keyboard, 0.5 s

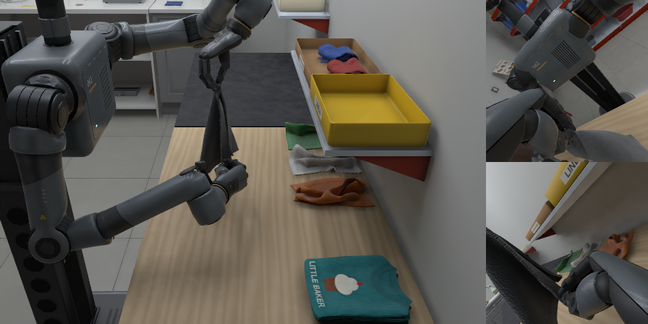R -50 627 1036, -34 18 92, 94 -1 35, 0, tips 15 48 120, 24 52 124, 6 53 123, -13 49 121. L -68 412 1083, 3 99 -13, 97 0 25, 0, tips 14 -44 121, 24 -54 124, 6 -54 124, -13 -49 121. Base. Camera 782, 0 51 86, 100 0 0

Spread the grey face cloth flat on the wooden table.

-
